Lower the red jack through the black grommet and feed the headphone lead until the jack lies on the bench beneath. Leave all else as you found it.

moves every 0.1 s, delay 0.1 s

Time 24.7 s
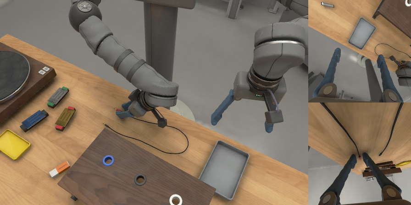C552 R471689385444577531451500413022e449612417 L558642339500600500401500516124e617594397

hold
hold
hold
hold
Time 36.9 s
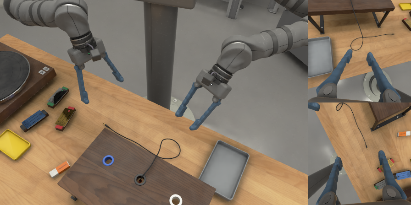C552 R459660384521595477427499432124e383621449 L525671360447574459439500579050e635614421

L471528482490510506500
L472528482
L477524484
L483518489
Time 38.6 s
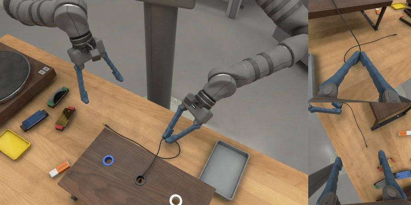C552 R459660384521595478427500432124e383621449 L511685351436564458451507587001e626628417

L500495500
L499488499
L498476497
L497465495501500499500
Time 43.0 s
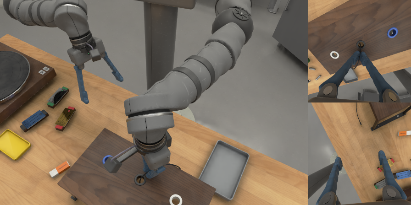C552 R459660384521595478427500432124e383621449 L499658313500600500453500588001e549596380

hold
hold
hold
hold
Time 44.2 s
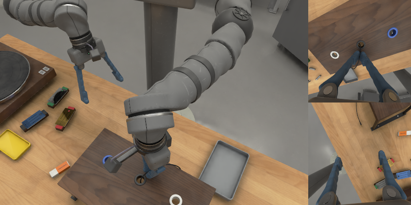C552 R459660384521595478427500432124e383621449 L499658313500600500453500588001e549596380

hold
hold
hold
hold
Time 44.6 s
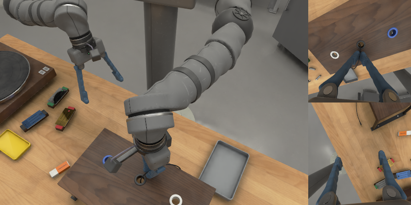C552 R459660384521595478427500432124e383621449 L499658313500600500453500588005e549596380

hold
L500498500
L500494500
L500486500
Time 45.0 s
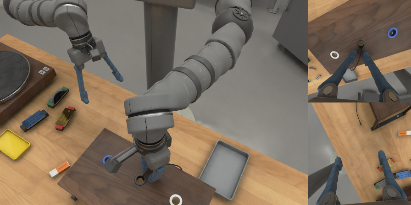C552 R459660384521595478427500432124e383621449 L499658313500600500453500588022e549596380

L500474500
L501463502500500500540
L504453508500500500540
L509452515500500500540
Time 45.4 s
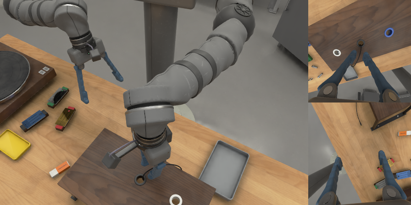C552 R459660384521595478427500432124e383621449 L499652313500600500453500588022e550593380

L515460523500500500540
L517472527501500500540
L516484525501500500540
L511491519501500500540
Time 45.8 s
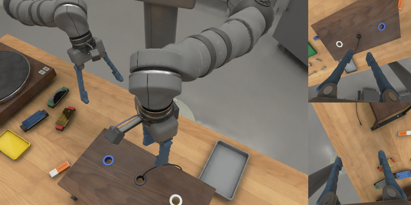C552 R459660384521595478427500432124e383621449 L503638319500600499453501588059e560587379

L506496511501500500540
L503498505501500500540
L501500502501500500536
hold
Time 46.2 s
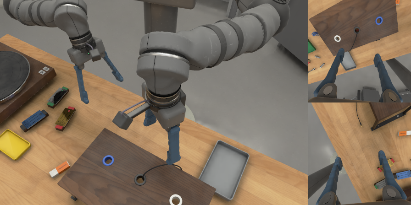C552 R459660384521595478427500432124e383621449 L505636324500600499453501588105e567586379

hold
L500500500
hold
hold
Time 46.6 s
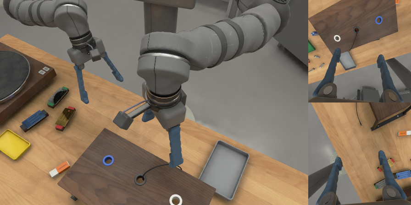C552 R459660384521595478427500432124e383621449 L505636324500600500453500588124e567586379

hold
hold
hold
hold
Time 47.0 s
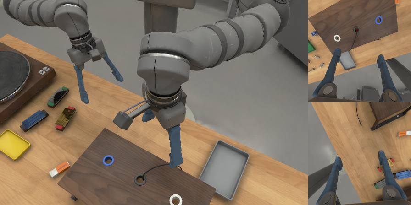C552 R459660384521595478427500432124e383621449 L505636324500600500453500588124e567586379

hold
hold
hold
hold
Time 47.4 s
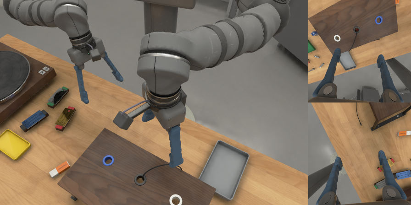C552 R459660384521595478427500432124e383621449 L505636324500600500453500588124e567586379

done
